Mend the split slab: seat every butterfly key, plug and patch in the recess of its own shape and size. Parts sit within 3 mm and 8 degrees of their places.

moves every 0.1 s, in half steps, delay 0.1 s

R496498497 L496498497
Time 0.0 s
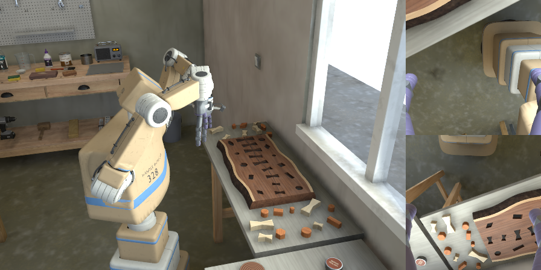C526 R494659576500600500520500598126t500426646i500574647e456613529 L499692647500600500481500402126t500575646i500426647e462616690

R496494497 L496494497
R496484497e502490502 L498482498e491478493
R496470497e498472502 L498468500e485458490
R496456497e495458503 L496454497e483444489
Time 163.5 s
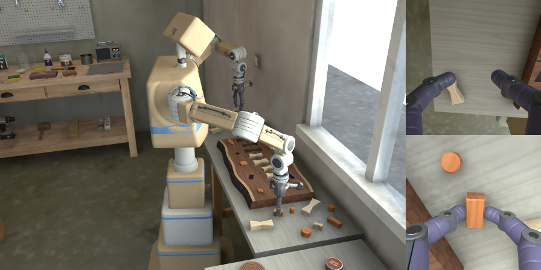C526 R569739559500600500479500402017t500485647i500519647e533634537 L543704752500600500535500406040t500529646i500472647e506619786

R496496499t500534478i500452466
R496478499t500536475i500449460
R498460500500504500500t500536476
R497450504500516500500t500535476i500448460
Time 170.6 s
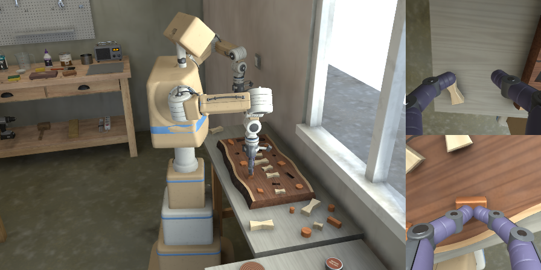C526 R547728614501600500482500402000t500493646i500507647e547626572 L543705752500600500535500406040t500529646i500472647e506619786

R493534495t500507497i500486494
R493530493t500510496i500483493
R493530493500502502500
Rt500509497
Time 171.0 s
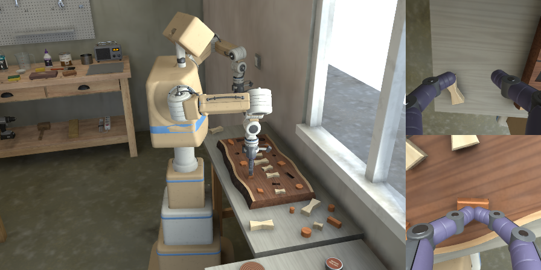C526 R547730615501600500483500401000t500494644i500506645e547627571 L543705752500600500535500406040t500529646i500472647e507619785

hold
R493524491t500508497i500484494
R493506491t500502499i500492497
R494484489t500489502i500508501
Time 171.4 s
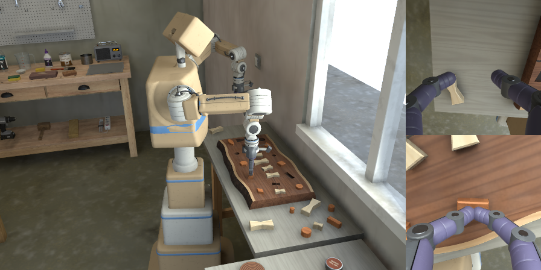C526 R547730615501600501483501401000t500494644i500505645e547627571 L543705752500600500535500406040t500529646i500472647e507619785

R493478477498504502500t500482502i500519502
R496476461500506500500t500483501i500520501
R497484437500508500500
R500484415500510500500i500507500
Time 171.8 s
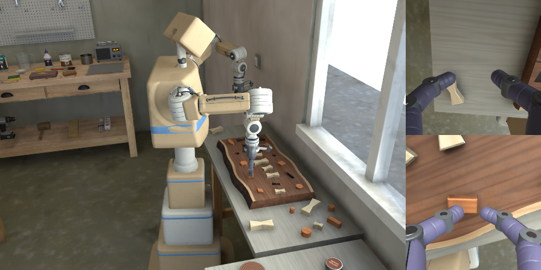C526 R547726609500600500481500402028t500476646i500521646e545624564 L544705752500600500535500406040t500529646i500472647e506619786

R500490401500512500500
R501494397500512500500
R502496393500512500500e451508406
R499494395498510500500e445516407
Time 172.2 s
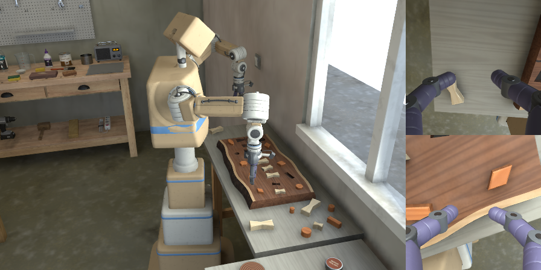C526 R547725589500600500473500404034t500474646i500525646e537623544 L544704751500600500535500406040t500529646i500472647e506619786

R500496393498512500500e435520405
R499496395500512500500e433518421
R502496393500512500500e433512433
R502494393498510500500e436504444
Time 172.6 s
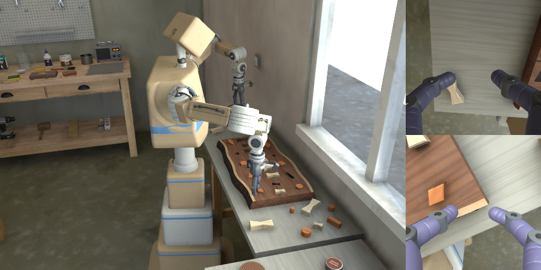C526 R548724567500600501465501406034t500474646i500525646e522626526 L543705752500600500535500406040t500529646i500472647e506619786

R501496397498510500500e438512452
R500496393498512500500e439516459
R502496393498512500500
R501496397498510500500
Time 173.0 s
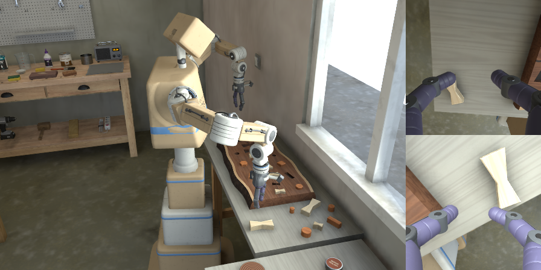C526 R548724546500600500458500409034t500474646i500525646e509628517 L544704751500600500535500406040t500529646i500472647e506619786

R500496419500508500500
R499496441500506500500
R499496467498504498500
hold
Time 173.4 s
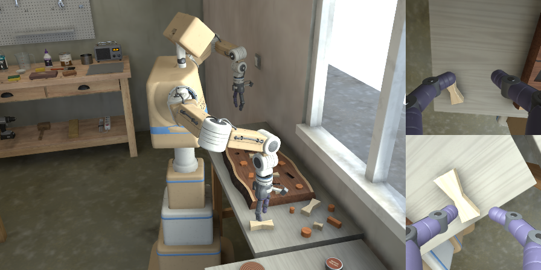C526 R549723530500600501453501412034t500474646i500525646e503630514 L543704751500600500535500406040t500529646i500472647e506619786

hold
hold
hold
hold
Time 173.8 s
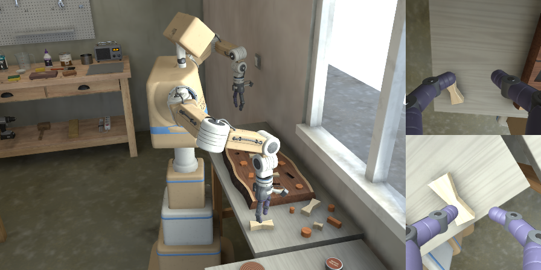C526 R549723530500600500453500412034t500474646i500525646e503630514 L544704751500600500535500406040t500529646i500472647e506619786

R500496502
hold
R500498502
hold
hold
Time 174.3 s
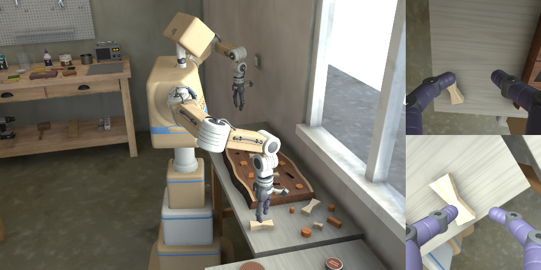C526 R549723530500600500453500412034t500474646i500525646e504629514 L544704751500600500535500406040t500529646i500472647e506619786

B500500501
B500500510
B501500526
R498496502 B501501543
B501501557
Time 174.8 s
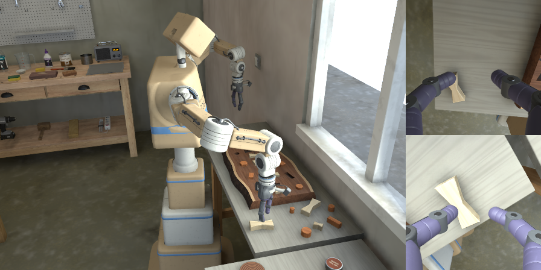C526 R553723533501600500455500410034t500474646i500525646e508630515 L540704753500600500538500407040t500529646i500472647e502619787

B501501565
B502501569
B502501563
B501501553
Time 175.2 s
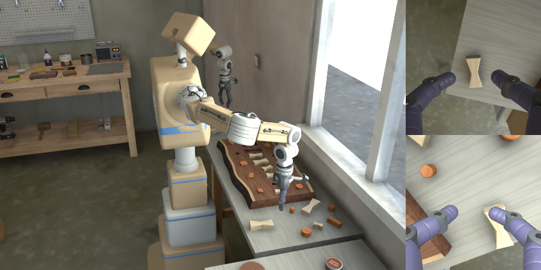C526 R575723552500600500474500403034t500474646i500525646e537629528 L520704766500600500555500416040t500529646i500472647e473619791

B501500536
B500500518
hold
hold
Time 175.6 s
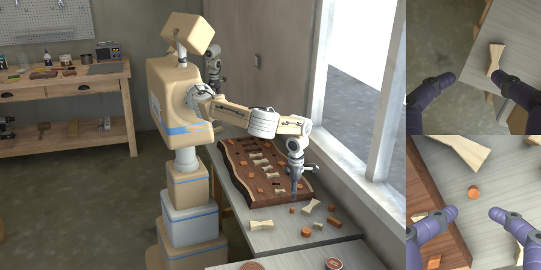C526 R584723562500600500482500402034t500474646i500525646e545629532 L510705770500600500562500422040t500529646i500472647e463619791

hold
hold
R508500485500504500500t500504500i500496500
R521502469500510500500t500502499i500496499
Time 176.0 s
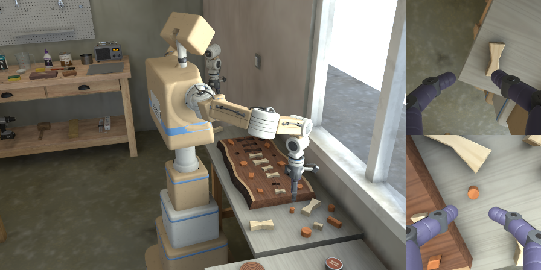C526 R584723562500600500482500402034t500474646i500525646e545630532 L510704770500600500562500422040t500529646i500472647e464619791

R538504449500516500500t500506499i500491498
R548504434500520500500t500501500i500498500
R556506423500524500500t500504500i500494499
R558510424498526500500t500500501i500500501
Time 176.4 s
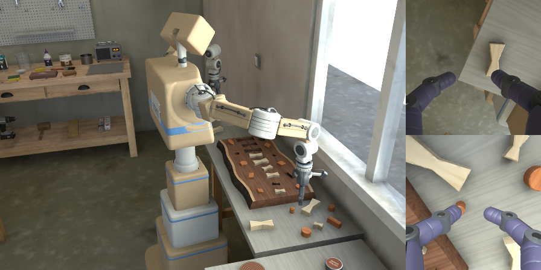C526 R592725550500600501470500404024t500479645i500519646e548630534 L510704770500600500562500422040t500529646i500472647e464619791

R550520435498526500500t500504499i500493498
R538532449498526498500t500499501i500503501
R521536467498520498500
R511530481498514498500
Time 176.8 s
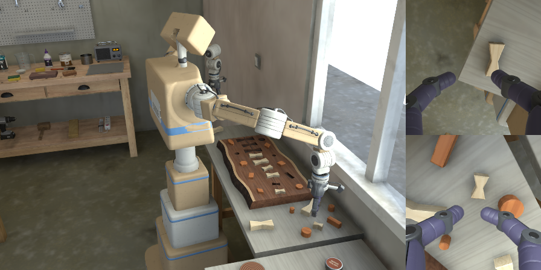C526 R602730538499600500454500411020t500480646i500517645e554635541 L510704770500600500562500422040t500529646i500472647e464619791

R503516492t500499500
hold
R498496502500502500500
hold
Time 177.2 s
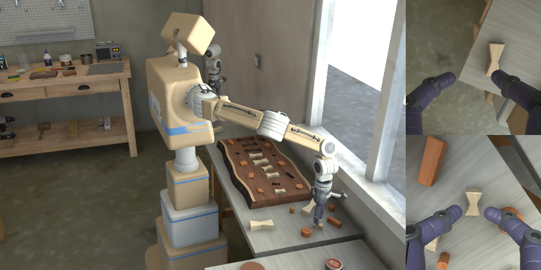C526 R603734536500600500450500413025t500479646i500520646e555637543 L510704770500600500562500422040t500529646i500472647e464619791

hold
R496514499t500505500i500496500
R498528498
R498530498t500505500i500496500
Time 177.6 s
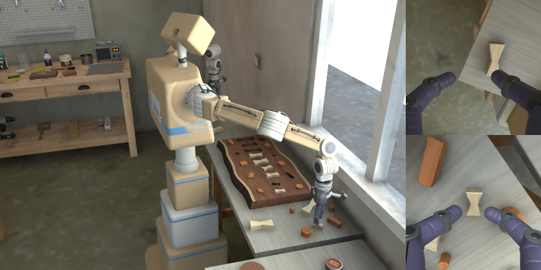C526 R603736536499600500449500414021t500481646i500519646e556639544 L510704770500600500562500422040t500529646i500472647e464619791

R498520500t500505500i500496500
Rt500505500i500496500
R498500502t500505500i500496500
Rt500505500i500496500
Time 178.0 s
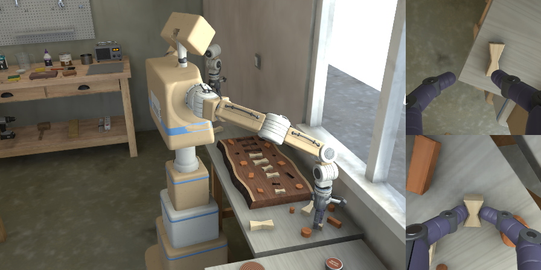C526 R603740536500600500449500414010t500487646i500514646e556641545 L510704770500600500562500422040t500529646i500472647e464619791

Rt500501500i500499500
Rt500514493i500478490
R496494499t500527483i500460473
R496478499t500536473i500451458
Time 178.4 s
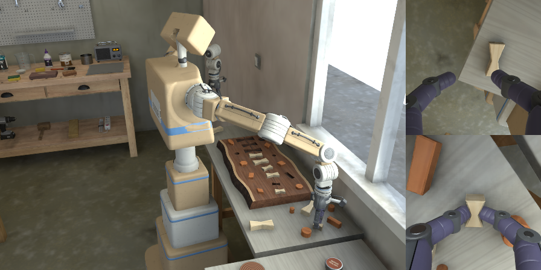C526 R603740536500600500449500414005t500490646i500512646e556641545 L510704770500600500562500422040t500529646i500472647e464619791

R496458501500498500500t500534474i500452459
R492434513500492500500t500534475
R484422526500486500500t500533476
R472432552500482500500t500533477i500451459
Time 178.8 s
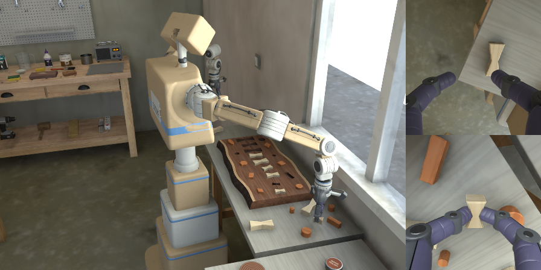C526 R602728538500600500454500411003t500492644i500512646e553633540 L510704770500600500562500422040t500529646i500472647e464619791

R459456573500482500500
R452476590500482500500
R450490594500484502500
R452498594502484502500
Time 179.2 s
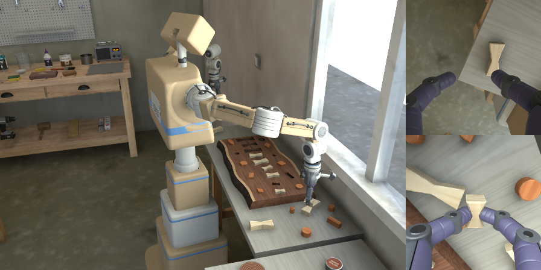C526 R595723553501600499464500407003t500492644i500512646e549630536 L510704770500600500562500422040t500529646i500472647e464619791

R452498594502484502500
R450498594502484502500
R450498594502484500500
R452498594502484500500
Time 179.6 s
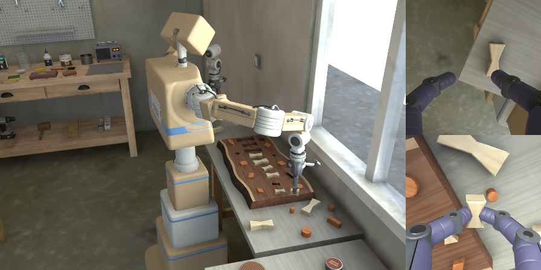C526 R584723574500600499476500403003t500492644i500512646e552630539 L510704770500600500562500422040t500529646i500472647e464619791

R452498594502484500500
R455500584500486502500
R463502569500488502500
R472504552502490502500
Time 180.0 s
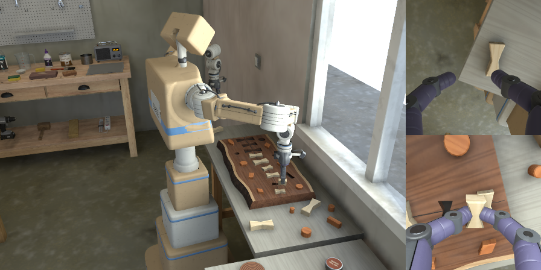C526 R576723592500600499486499401003t500492644i500512646e559631548 L510705770500600500562500422040t500529646i500472647e464619791

R479502535502494500500e516496527
R487500518
hold
hold
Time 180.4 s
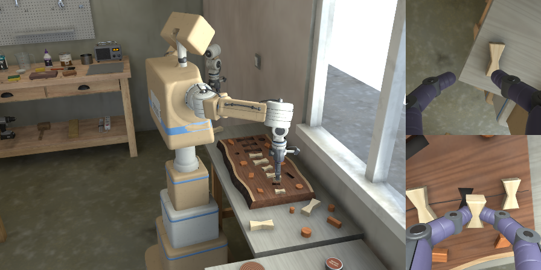C526 R573724597500600500489500401003t500492644i500512646e561630551 L510705770500600500562500422040t500529646i500472647e464619791

hold
hold
hold
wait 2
R501502508494498501500
